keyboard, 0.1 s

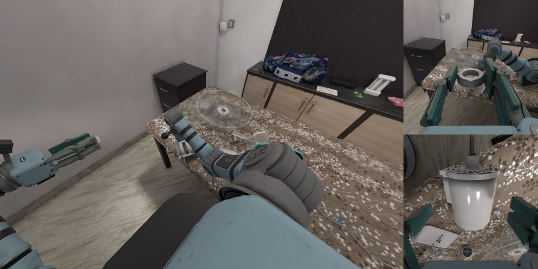R -97 576 461, 7 97 22, -34 -19 92, 120. L -349 317 259, 57 16 80, 82 -10 -56, 45. Camera 702, 0 74 67, 100 0 0

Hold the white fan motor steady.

R> d1 f12 w4 k3 l1 L> x9
